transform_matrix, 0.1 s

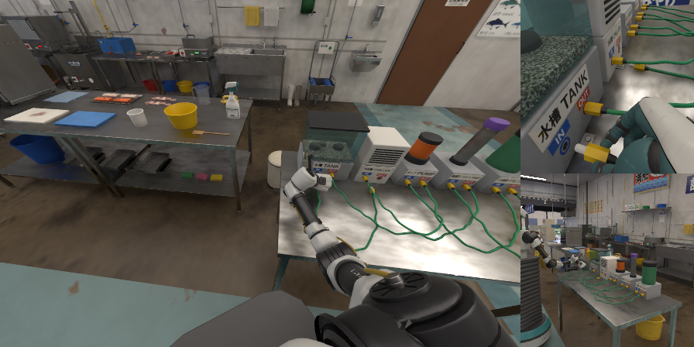R 508 -549 48, 57 -33 -75, -51 -86 0, 6, tips 14 32 125, 15 60 125, 6 45 63, -10 43 56, -22 42 50. Base. Head -24 42. Camera 84 -39 659, 66 -30 -69, -41 -91 1
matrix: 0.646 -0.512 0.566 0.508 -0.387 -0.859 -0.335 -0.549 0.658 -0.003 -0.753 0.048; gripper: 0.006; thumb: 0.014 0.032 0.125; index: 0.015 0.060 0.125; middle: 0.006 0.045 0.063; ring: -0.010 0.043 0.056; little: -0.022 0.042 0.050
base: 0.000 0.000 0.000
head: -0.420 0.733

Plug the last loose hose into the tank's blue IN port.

matrix: 0.647 -0.511 0.566 0.508 -0.386 -0.860 -0.335 -0.550 0.658 -0.002 -0.753 0.048; gripper: 0.000; thumb: 0.016 0.044 0.122; index: 0.017 0.050 0.122; ring: -0.011 0.044 0.056
head: -0.418 0.733
